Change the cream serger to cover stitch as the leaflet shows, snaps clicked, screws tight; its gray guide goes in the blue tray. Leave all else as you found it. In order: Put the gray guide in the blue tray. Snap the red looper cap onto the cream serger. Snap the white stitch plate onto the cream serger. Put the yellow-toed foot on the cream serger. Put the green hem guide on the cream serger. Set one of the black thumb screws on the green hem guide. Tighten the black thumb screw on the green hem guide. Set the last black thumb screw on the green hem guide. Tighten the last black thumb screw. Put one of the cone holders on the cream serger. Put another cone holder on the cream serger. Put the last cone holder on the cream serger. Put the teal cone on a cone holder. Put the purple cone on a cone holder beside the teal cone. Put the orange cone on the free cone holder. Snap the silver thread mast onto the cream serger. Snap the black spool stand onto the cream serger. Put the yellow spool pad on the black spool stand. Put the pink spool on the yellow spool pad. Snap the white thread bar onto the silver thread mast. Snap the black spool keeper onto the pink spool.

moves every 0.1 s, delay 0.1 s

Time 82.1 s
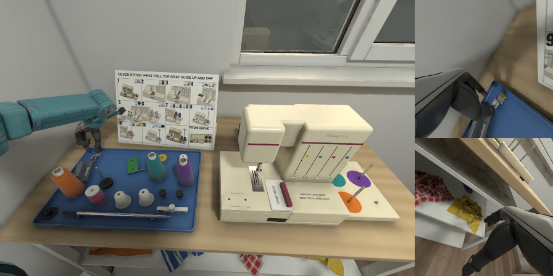C542 R611662257500600500537500593096t515488623i521606624m504606625e591594165 L392620370494597476598500478015t515474624i515432626m506456574e399548310 E522542

hold
hold
L499503500500496500500
L499507500500493500500
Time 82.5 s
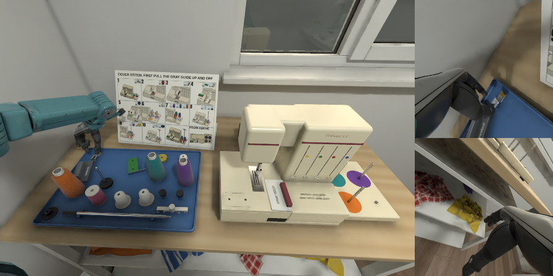C542 R611662257500600500537500593096t515488623i521606624m504606625e591594165 L392620369494597476598500479015t515474624i515432626m506456574e398548310 E522542

L499510499499492500500
L498511499500492500500
L499513499500494500500
L500514500500496500500
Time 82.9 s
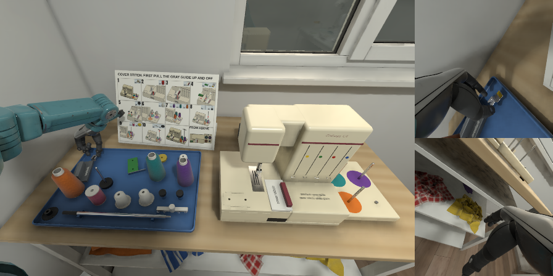C542 R611662257500600500537500593096t515488623i521606624m504606625e591594165 L392625369498597475600500491015t515474624i515432626m506456574e402551312 E522542

L500510500
hold
hold
L500502500t500497500i500503500
Lt500495500i500505500
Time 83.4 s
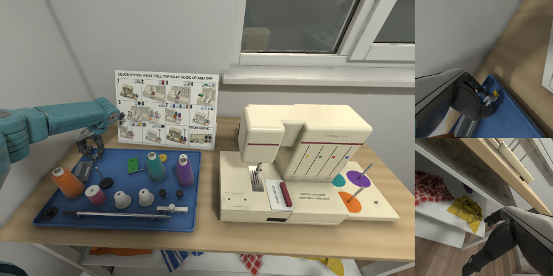C542 R611662257500600500537500593096t515488623i521606624m504606625e591594165 L392627369498597475600500493015t515474624i515433625m506456574e404552313 E522542

hold
Lt500495500i500506500
Lt500496500i501507500
Lt500496500i501507500
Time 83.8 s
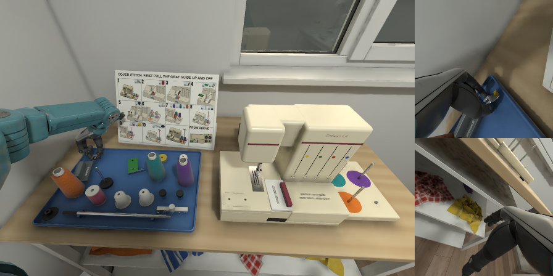C542 R611662257500600500537500593096t515488623i521606624m504606625e591594165 L392627369498597475600500493009t515469624i515435626m506456574e404552313 E522542

Lt500496500i501509499
Lt500496499i501508498
Lt501489496i502515495m500500497
Lt502481493i504521491
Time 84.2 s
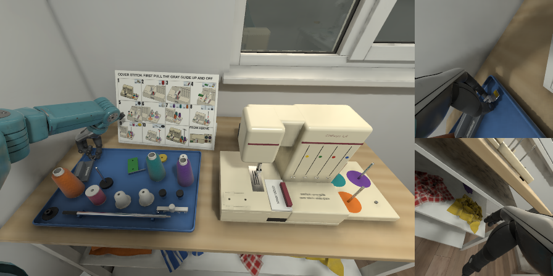C542 R611662257500600500537500593096t515488623i521606624m504606625e591594165 L391627369497597475600501493005t515467625i515439626m506456574e404552313 E522542

Lt502480493i504521492m500500497
Lt502479493i504521492m500500497
Lm500500497
Lm500500497
